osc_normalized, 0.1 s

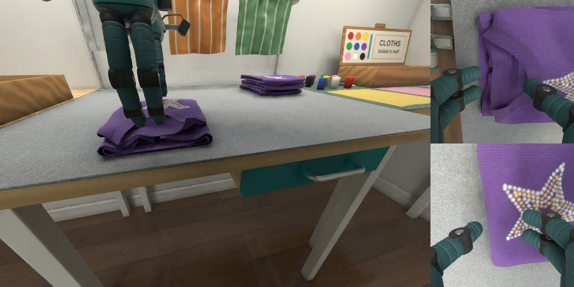R 571 5 838, -11 -1 -99, -99 0 11, 42, tips 0 -30 146, 12 29 147, -12 29 147. L 403 7 839, 7 0 -100, 100 0 7, 43, tips 0 31 145, 12 -30 147, -12 -30 147. Base. Head -15 28. Camera 178 -24 892, 85 -23 -47, -26 -97 0

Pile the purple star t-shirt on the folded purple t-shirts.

[-0.005, 0.000, -0.029, 0.000, 0.000, 0.000, 0.34, 0.000, 0.000, 0.000, 0.000, 0.000, 0.000, 0.000, 0.000, 0.000, 0.007, 0.001, -0.035, 0.000, 0.000, 0.000, 0.32, 0.000, 0.000, 0.000, 0.000, 0.000, 0.000, 0.000, 0.000, 0.000, 0.000, 0.000, 0.000, 0.000, 0.000]
